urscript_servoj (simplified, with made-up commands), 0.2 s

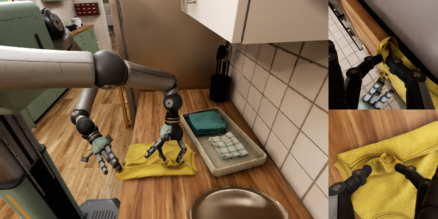R joints 81 -21 -132 39 -81 17 -15, 542 -30 954, -7 -39 -92, -97 23 -2, 40, tips 0 -30 145, 23 98 133, 0 28 146, -23 103 129. L joints 15 37 -100 114 45 -25 -11, 320 -47 938, 64 -61 -47, 4 63 -77, 0, tips 0 10 146, 23 -87 141, 0 -7 148, -23 -87 141. Torso joints 922. Base. Camera 524 -529 1524, 0 84 -55, 100 -3 -4
right: servoj([1.4107, -0.3640, -2.3079, 0.6842, -1.4114, 0.3006, -0.2587])
right: rq_move(174)
right: set_thumb([0.000, -0.030, 0.145])
right: set_index([0.023, 0.098, 0.133])
right: set_middle([0.000, 0.028, 0.146])
right: set_ring([-0.023, 0.103, 0.129])
left: servoj([0.2572, 0.6405, -1.7425, 1.9966, 0.7902, -0.4447, -0.1954])
left: rq_move(255)
left: set_thumb([0.000, 0.010, 0.146])
left: set_index([0.023, -0.087, 0.141])
left: set_middle([0.000, -0.007, 0.148])
left: set_ring([-0.023, -0.087, 0.141])
set_torso([0.922])
set_base([0.000, 0.000, 0.0000])

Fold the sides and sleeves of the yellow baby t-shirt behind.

right: set_index([0.023, 0.101, 0.131])
left: servoj([0.2563, 0.6397, -1.7423, 1.9915, 0.7890, -0.4411, -0.1923])
left: set_thumb([0.000, 0.000, 0.142])
left: set_index([0.023, -0.089, 0.140])
left: set_middle([0.000, 0.009, 0.142])
left: set_ring([-0.023, -0.089, 0.140])
